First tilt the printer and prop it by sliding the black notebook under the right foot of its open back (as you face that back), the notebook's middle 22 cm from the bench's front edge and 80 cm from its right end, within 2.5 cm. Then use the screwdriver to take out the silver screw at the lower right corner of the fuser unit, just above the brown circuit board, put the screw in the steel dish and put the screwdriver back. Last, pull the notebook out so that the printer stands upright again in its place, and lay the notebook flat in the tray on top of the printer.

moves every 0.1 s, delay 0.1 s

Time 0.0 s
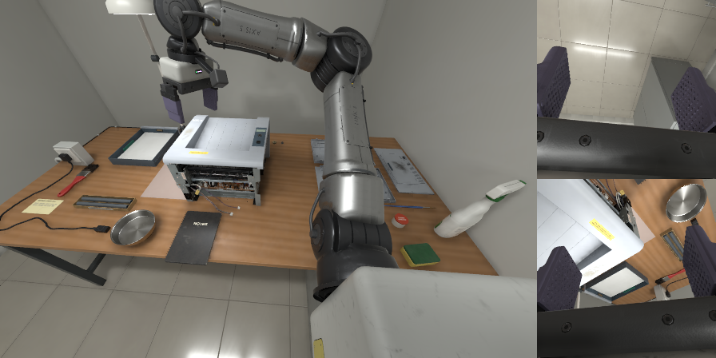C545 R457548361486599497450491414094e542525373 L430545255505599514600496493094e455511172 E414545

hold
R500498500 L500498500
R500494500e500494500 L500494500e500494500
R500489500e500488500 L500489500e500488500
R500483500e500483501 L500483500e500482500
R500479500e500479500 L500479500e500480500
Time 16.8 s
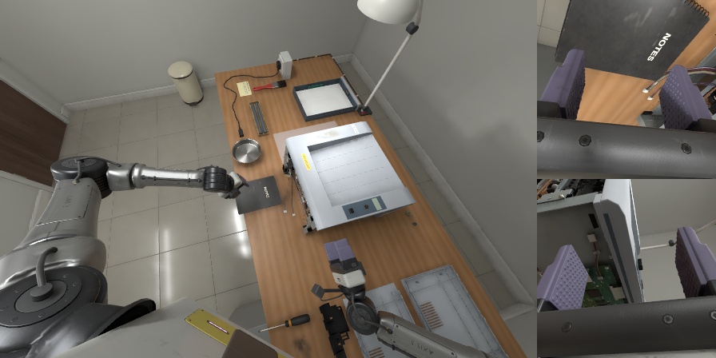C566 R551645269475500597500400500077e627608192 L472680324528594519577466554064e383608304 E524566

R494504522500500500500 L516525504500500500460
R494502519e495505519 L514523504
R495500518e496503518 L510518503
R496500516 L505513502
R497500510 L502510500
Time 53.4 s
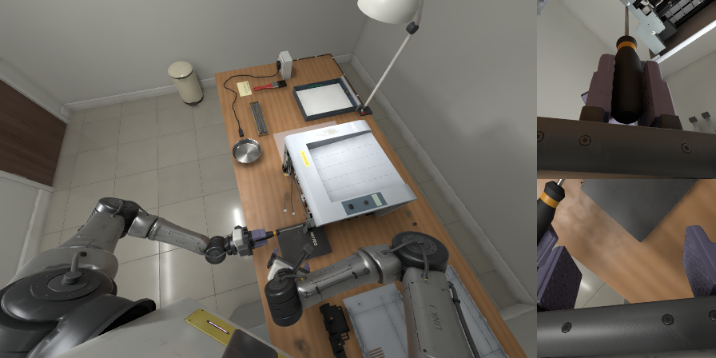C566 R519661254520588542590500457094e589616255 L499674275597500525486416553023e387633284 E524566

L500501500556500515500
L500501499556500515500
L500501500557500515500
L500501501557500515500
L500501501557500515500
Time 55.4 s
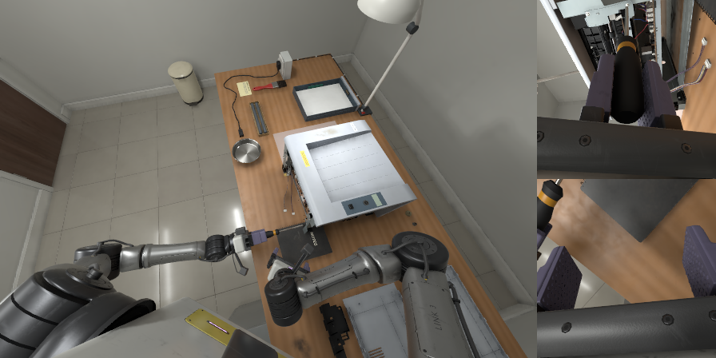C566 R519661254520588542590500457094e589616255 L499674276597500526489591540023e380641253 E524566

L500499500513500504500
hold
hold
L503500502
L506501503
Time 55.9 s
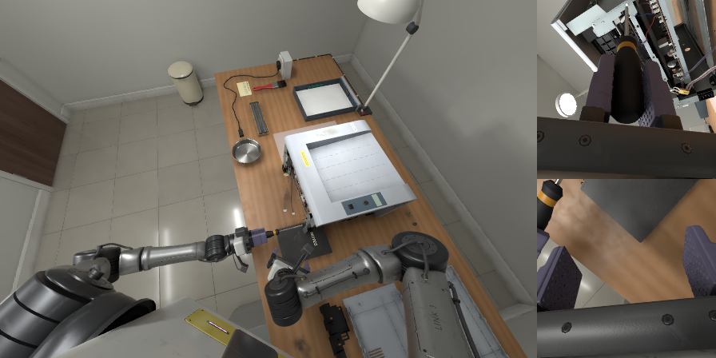C566 R519661254520588542590500457094e589616255 L499673276597501526484580558023e380642251 E524566

L509500503
L509501503497500498500
L506500502478500494500
L506501503457500488500
L506499503445500486500
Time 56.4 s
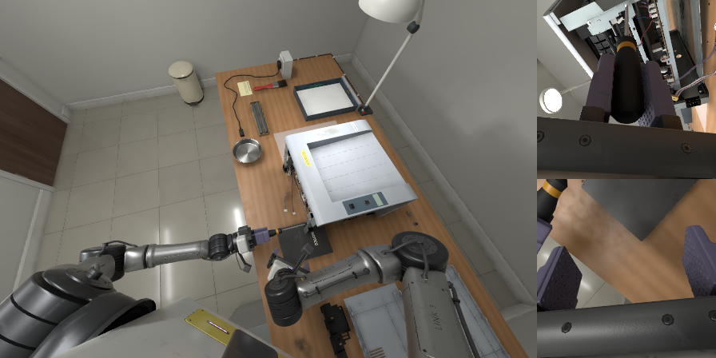C566 R519661254520588542590501457094e589616255 L501674277597501526489590541023e382643253 E524566

L506500503443500485500
L506500503443500485500
L506502503443500484500
L506501503442500484500
L506500503442500485500
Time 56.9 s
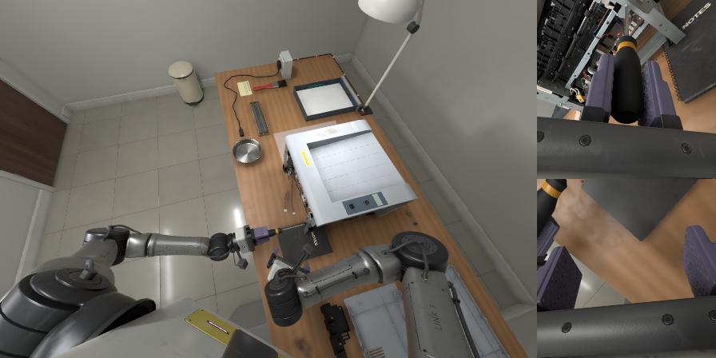C566 R519661254520588542590501457094e589616255 L501675277597500525514583446023e383640264 E524566

L507500501442499485500
L507500501443499485500
L507499501442499485500
L507499502442500485500
L507499501442499485500
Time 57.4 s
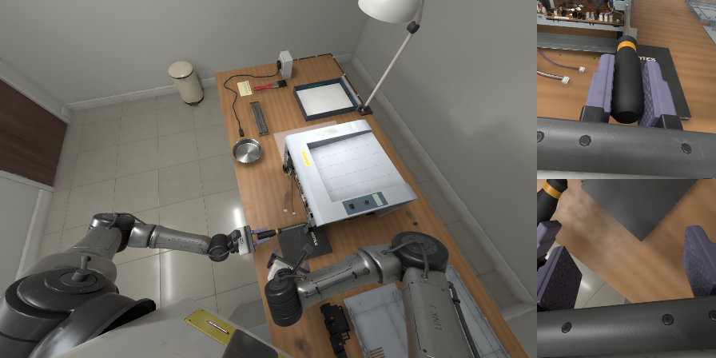C566 R519661254520588542590501457094e589616255 L501675277597501525525494403023e385637274 E524566

L507499502443499485500
L507499502443499485500
L507498502442499485500
L507498502442499485500
L507498502442499485500
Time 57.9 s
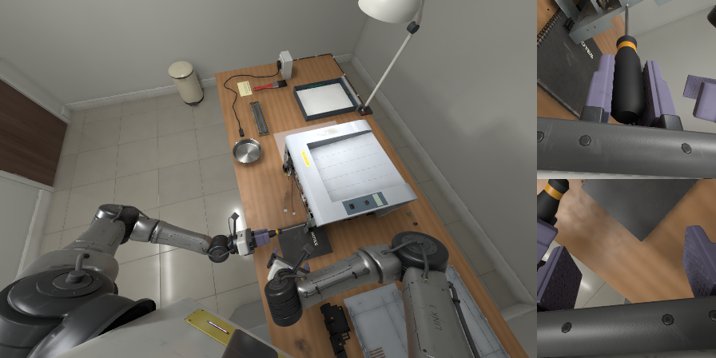C566 R519661254520588542590501457094e589616255 L501675276597500525512411456023e387636280 E524566

L506499504443500485500
L506499504443500485500
L506498504443500486500
L507498503442499486500
L507498503442499486500e507498509
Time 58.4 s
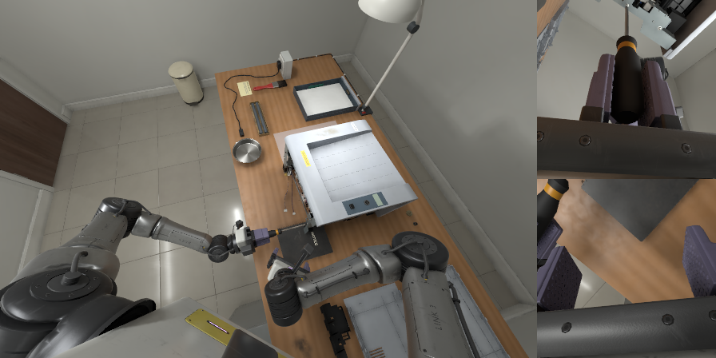C566 R519661254520588542590501457094e589616255 L501674276597500525487415551023e389634284 E524566

L506500503442499485500e507498510
L506498504442500486500
L506498504442500486500
R502499500 L506499504443500486500
L505500504446500486500
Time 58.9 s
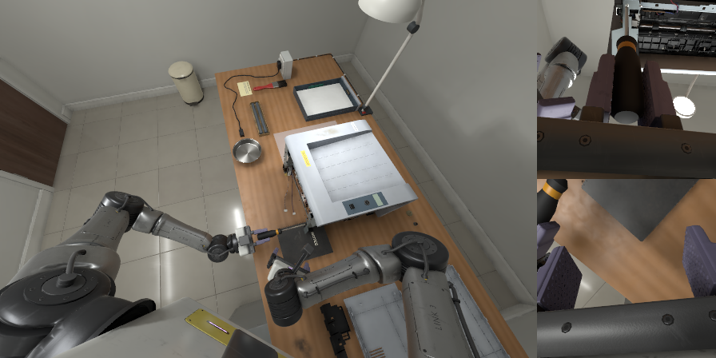C566 R519661254520588542590501457094e589616255 L501673277597500525475503597023e390632288 E524566

L501500502465500491500
L496501499489500497500
L495500498519500505500
L496501498542500511500
L499501498554500514500e498502496
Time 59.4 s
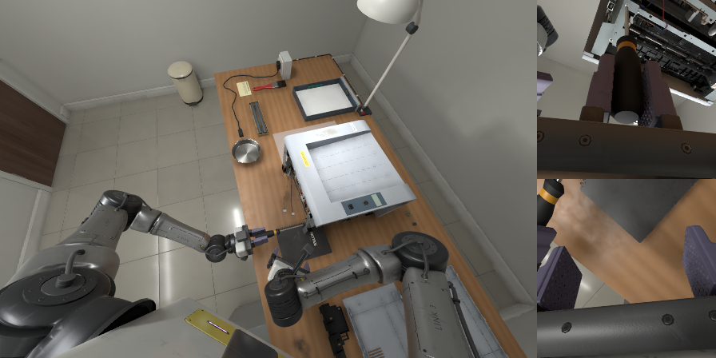C566 R519661254520588542590500457094e589616255 L499673277597500525475524594023e389631288 E524566

L501500498556500515500
L501500499557500515500
L500500499556500515500
L499501499556500515500
L500501499557500515500
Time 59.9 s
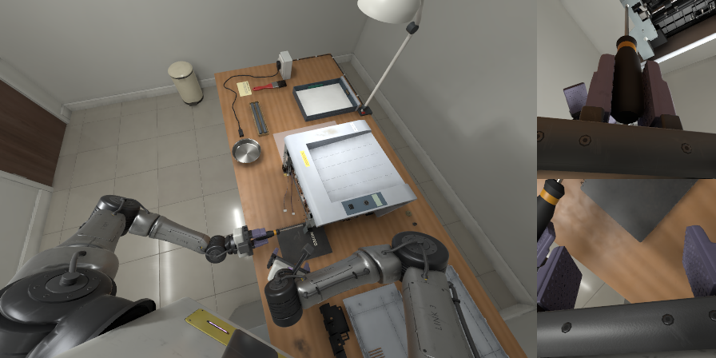C566 R519661254520588542590500457094e589616255 L500674276597501525482430569023e387632285 E524566

L500502500557500515500
L500502500557500515500
L500501500557500515500
L500501501557501515500e498502494
L500501502557501515500
